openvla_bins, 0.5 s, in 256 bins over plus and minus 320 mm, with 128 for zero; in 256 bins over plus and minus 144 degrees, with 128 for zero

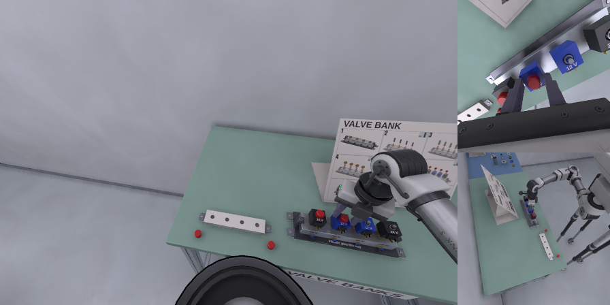R 332 183 526, 0 69 72, 86 37 -35, 36. Base. Camera 614, 0 -69 -72

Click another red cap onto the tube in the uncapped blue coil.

128 117 117 128 128 128 82 128 128 128
